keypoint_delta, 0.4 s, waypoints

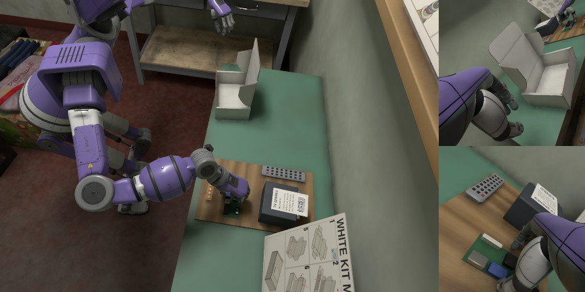R 96 884 429, 0 100 0, 99 0 -16, 36, tips 15 12 125, 15 83 126, 6 44 73, -10 40 65. L 48 727 1144, 14 98 -16, -66 21 72, 21, tips 15 -29 124, 21 -64 125, 4 -65 125, -12 -65 122. Base. Camera 1674, 4 81 58, 100 -5 0

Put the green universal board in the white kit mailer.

R500507500489501501511501497t500493500i500506500m500500502r500500502 L500500500497501503503499497t500500500m500499500r500500500
